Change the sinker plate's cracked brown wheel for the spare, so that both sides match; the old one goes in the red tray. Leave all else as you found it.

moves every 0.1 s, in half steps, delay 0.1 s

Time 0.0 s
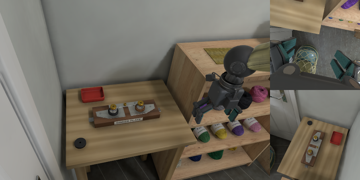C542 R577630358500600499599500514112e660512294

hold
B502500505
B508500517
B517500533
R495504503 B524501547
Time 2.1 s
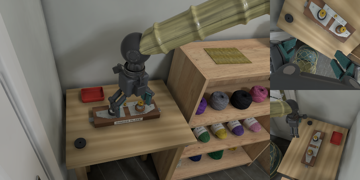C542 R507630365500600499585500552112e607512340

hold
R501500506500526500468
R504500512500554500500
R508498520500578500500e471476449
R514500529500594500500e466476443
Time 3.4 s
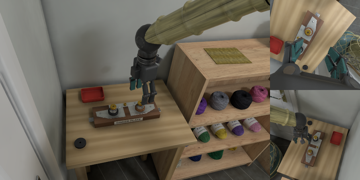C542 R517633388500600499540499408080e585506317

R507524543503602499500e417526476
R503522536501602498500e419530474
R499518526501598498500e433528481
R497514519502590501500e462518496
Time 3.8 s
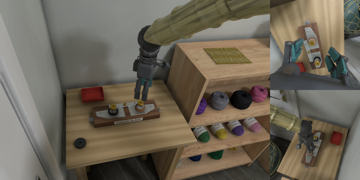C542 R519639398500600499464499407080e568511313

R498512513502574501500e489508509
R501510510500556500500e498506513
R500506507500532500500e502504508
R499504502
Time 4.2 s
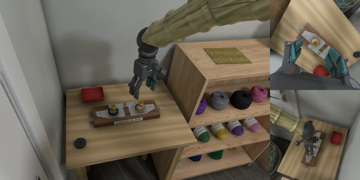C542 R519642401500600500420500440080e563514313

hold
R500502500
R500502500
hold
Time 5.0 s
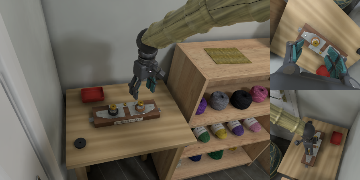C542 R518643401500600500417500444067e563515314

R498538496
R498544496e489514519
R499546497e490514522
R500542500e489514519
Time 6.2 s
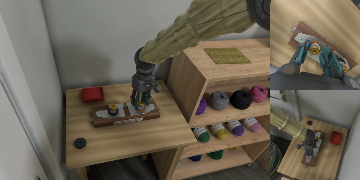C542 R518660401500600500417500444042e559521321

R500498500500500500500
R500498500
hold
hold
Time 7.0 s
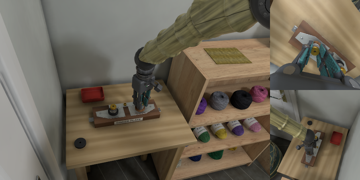C542 R518660401500600500424500435023e560520322

R498500499498392499500
R498500499498390499500e574498559
R498500499497392501500
R498500499497392501500e577506564
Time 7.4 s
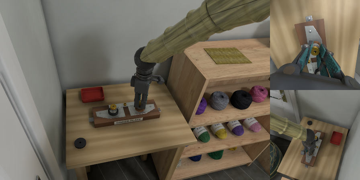C542 R518659401501600501489501401023e574519333

R498500499499392502500
R498500499497394501500e573516564
R498500499498394499500
R498500499498392499500e573528564
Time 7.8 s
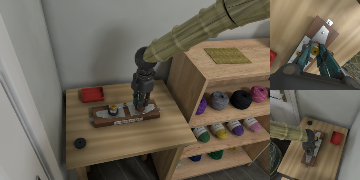C542 R518659401501600500564500423023e589521346

R498500499497392501500
R498502499497392501500
R498502499498394499500e562542558
R497502498498394499500
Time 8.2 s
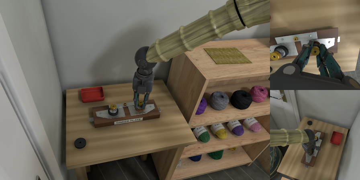C542 R518659401500600500600500493022e603527358

R497502498497392501500
R497502498497392501500e552548552
R497502498498394499500
R497502498498394499500e545552545
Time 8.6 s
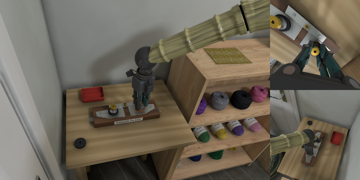C542 R518659401501600500574499567022e615536369

R497502498497392501500
R497502498497392501500
R497502498499392502500e531548536
R497502498498392499500
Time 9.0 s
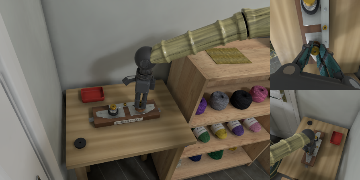C542 R519659401501600500504500600022e623546377

R497502498498392499500e527550532
R497502498497394501500
R497502498497394501500e522546524
R497502498498392499500
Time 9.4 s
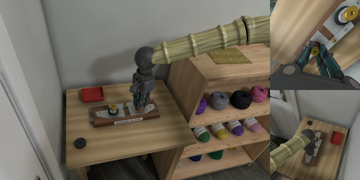C542 R519659401500600500431500572022e629556384

R495502497498392499500e515540520
R495502497498392499500
R495502497498392499500e514538519
R495502497498392499500
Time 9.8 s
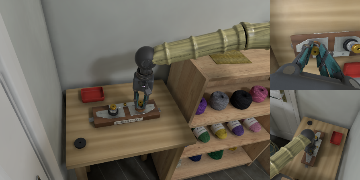C542 R519659401500600500400500500022e632564388

R495502497498392499500e509534516
R495502497500400500500
R495502497500438500500
R495502497500476500500
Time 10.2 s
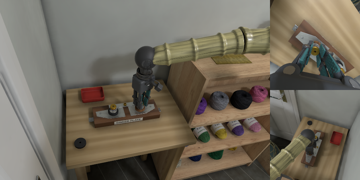C542 R519659401500600500429500430022e635570391

hold
hold
R495502497500502500514
hold
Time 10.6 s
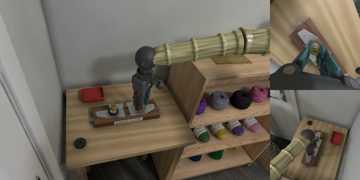C542 R519659401500600500437500422022e635571391

hold
hold
R501500498500504500500
R503502499500516500500
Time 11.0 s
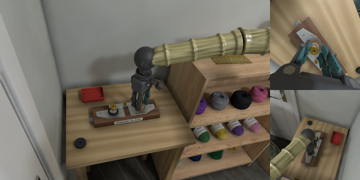C542 R518659401500600500437500423036e634571391

R503502499500536500500e501498498
R500502500500566500500
R500500500500592500500e492476490
R498498499500602500500
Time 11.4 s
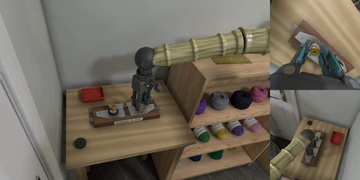C542 R519659401500600500418500443036e634569391

R499498497502606501500e490468486
R501498498502606501500
R500498500499606502500
R500500500500606500500e485466483
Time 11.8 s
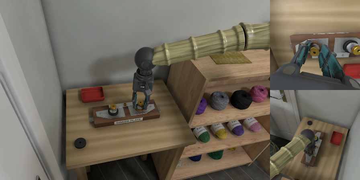C542 R519659401500600500402500518036e632562387

R500500500500606500500
R500500500500608500500e481462478
R500498500500610500500
R498498499502610501500e476458474
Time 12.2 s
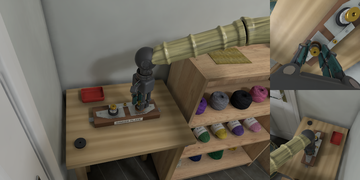C542 R519659401500600500444500583036e628554383

R498498499502610501500
R500498500500612500500e469454467
R500498500500612500500
R500498500500612500500e462452463
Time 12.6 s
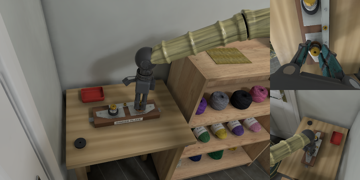C542 R518659401500600500524500597036e622545377

R501498498500610500500
R500500500500610500500e455454455
R498500499500610500500
R498498499500612500500e448456448
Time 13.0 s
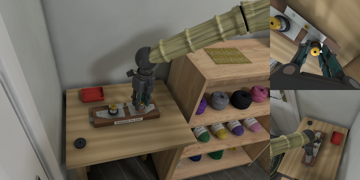C542 R519659401500600500588500548036e613534368

R500496500502612501500
R502498501502610501500e440462445
R500498500500610500500
R501500498500610500500e434472444
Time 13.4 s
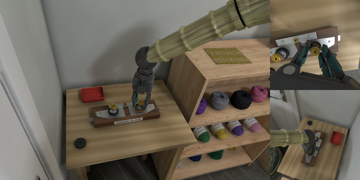C542 R518659401500600500594500467036e601525356

R500498500500610500500
R501498498500612500500e431480441
R498498499500612500500
R498498499500610500500e429488440
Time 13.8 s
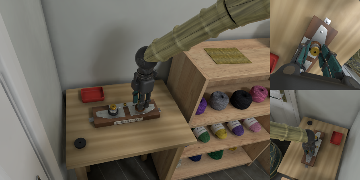C542 R519659401500600500539500408036e586520343

R500500500500610500500
R500500500503610499500e428500442
R500498500503610499500
R501498498500582500500
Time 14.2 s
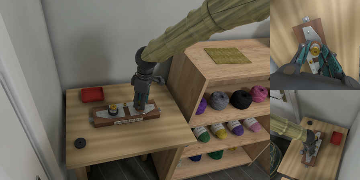C542 R518659401500600500458500409036e571519331

R500498500500536500500
hold
R500500500500500500478
R499500497
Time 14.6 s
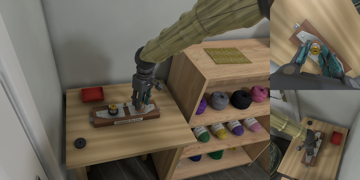C542 R518659401500600500428500431036e564519325

hold
hold
hold
R500500500500472500500
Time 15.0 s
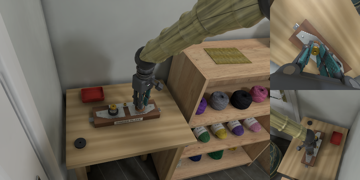C542 R518659401500600500427500431022e564519325

R500500500500428500490
R500500500500400500500e568494553
R500500500498394499500
R500500500498394499500e574504562
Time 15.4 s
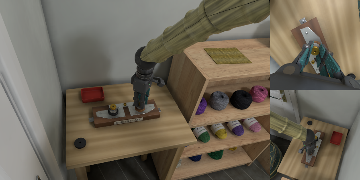C542 R518659401500600500465500406021e572518331

R500500500500394500500
R500500500500394500500e572512561
R500500500498394499500
R500500500498394499500
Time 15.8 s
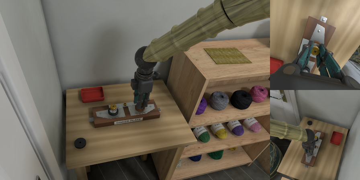C542 R518659401500600501542500409021e587520344

R500500500498394499500e570528561
R500500500498394499500
R500500500498392499500
R498500499498392499500e562542558
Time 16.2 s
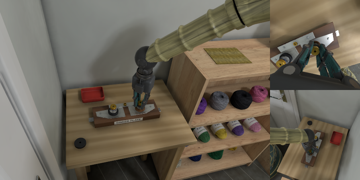C542 R518659401500600501594500467021e601525356

R498500499498394499500
R498500499498394499500e554548553
R498500499498394499500
R498500499498394499500e545550545
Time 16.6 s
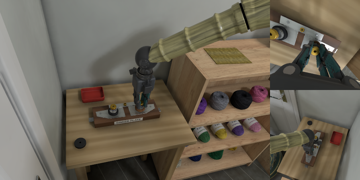C542 R518658401500600501589500545021e613534367

R498500499498394499500
R498500499498394499500e536548539
R498500499498394499500
R498500499498392499500e530548535
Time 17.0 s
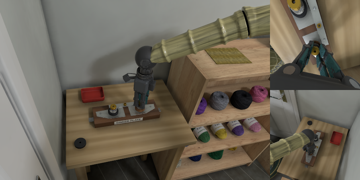C542 R519658401500600500530500595021e622544376

R498498499500392500500
R498498499500394500500e524544528
R498498499500394500500
R497498498498392499500e519542522
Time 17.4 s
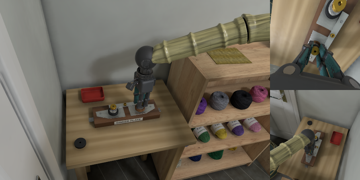C542 R519658401500600500453500588021e628553383

R497498498498392499500
R497498498500394500500e515538520
R497498498500394500500
R497498498498392499500e510534517
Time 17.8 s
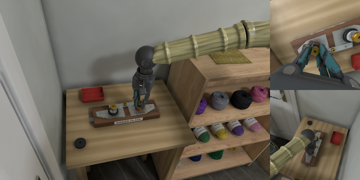C542 R519658401500600500404500527021e632562387

R497498498498392499500
R497496498500394500500e510532514
R497496498500394500500
R497496498500420500500e503524509
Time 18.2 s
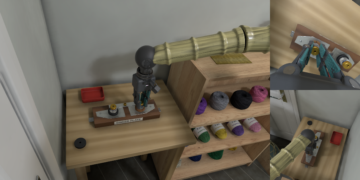C542 R519658401500600500413500450021e635569391

R497496498500464500500
R497496498500492500500
hold
R497496498500500500515
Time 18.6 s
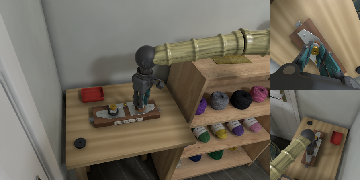C542 R519658401500600500437500422021e636572392

hold
hold
hold
hold
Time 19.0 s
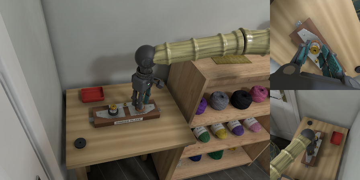C542 R518657401500600500437500422036e635572392

R501504498500512500500
R501508498500528500500
R498506499500554500500
R498502499500582500500e491480492
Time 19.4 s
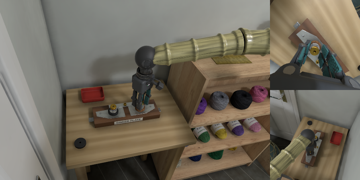C542 R519659401500600500430500429036e635571391

R501500498500598500500
R501500498500604500500e489472488
R498498499500606500500
R498500499500606500500e486468486
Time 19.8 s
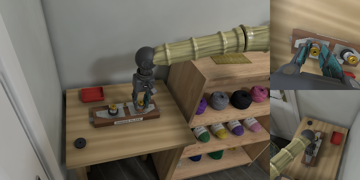C542 R519659401500600500401500489036e633566389

R500498500502606501500
R500498500500608500500e483464482
R500498500500610500500
R498500499500610500500e480462479
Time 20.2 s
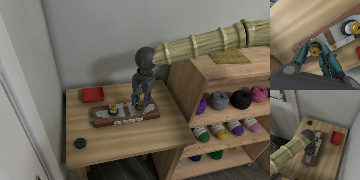C542 R518659401500600500423500564036e630558385

R501498498500610500500
R500498500500610500500e476456472
R500498500500610500500e472456469
R500498500501610498500e469456467
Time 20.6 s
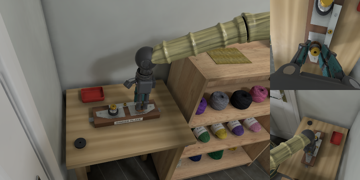C542 R518659401500600500495500600036e625549380

R500498500501610498500
R498500499500610500500e461452462
R498498499502610501500
R500498500502610501500e457454457
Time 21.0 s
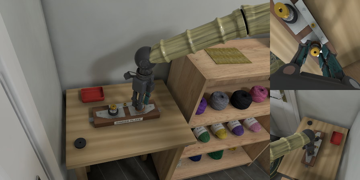C542 R518659401500600500570500571036e617539372

R501498498500610500500
R501498498500610500500e449458451
R500498500500610500500
R500498500502610501500e440462445
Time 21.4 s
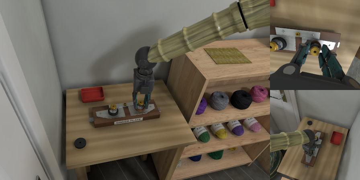C542 R518659401500600500600500497036e607529362

R500498500502610501500
R500500500500610500500
R500498500500610500500e433476443
R500498500500610500500
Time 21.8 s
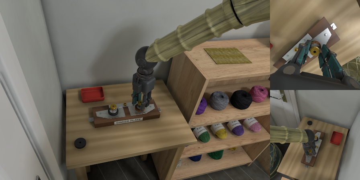C542 R518659401500600500565500424036e593522350

R500498500500610500500e431484441
R498498499502610501500
R499500497502610501500e429494440
R501500498500610500500
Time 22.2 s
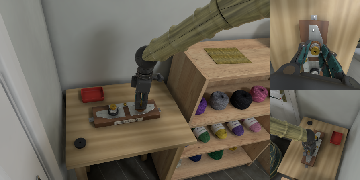C542 R518659401500600500488500401036e578518337

R500498500500592500500e439504452
R499498502500550500500
R500500500
hold
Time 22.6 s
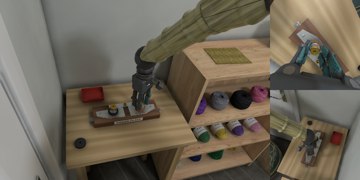C542 R518659401500600500431500427036e567519327

R501500498501498498478
hold
hold
R500500500
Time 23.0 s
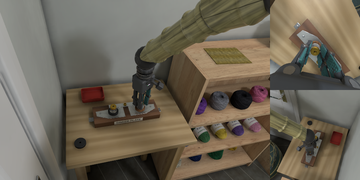C542 R518659401500600500431500427022e566519327

R500500500500484500500
R500500500500442500500
R500500500500408500490e566498552
R500500500498394499500
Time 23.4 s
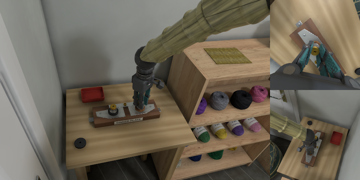C542 R518659401500600500446500416021e570518329

R500500500498392499500
R500500500498394499500e574510562
R500500500497394501500
R500500500497394501500
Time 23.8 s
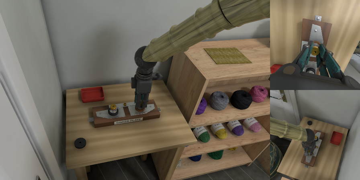C542 R518659401501600501523500403021e584519341

R498500499498394499500e570526561
R498500499498394499500
R498500499497394501500
R498500499497394501500e565540561
